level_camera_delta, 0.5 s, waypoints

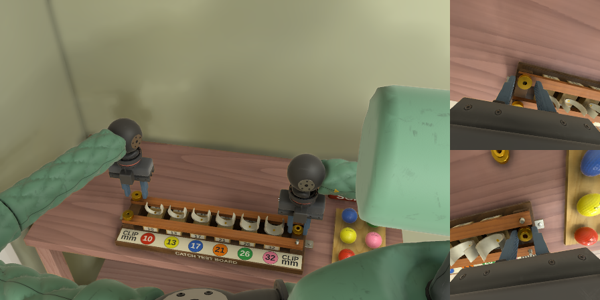R 179 969 759, 0 100 0, 98 0 -19, 28. L -261 950 875, 0 100 0, 99 0 -17, 40. Base. Camera 1022, -1 67 74, 100 1 0

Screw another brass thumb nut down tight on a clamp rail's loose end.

R501451500499500505491 L521428496497442485500 B500500500
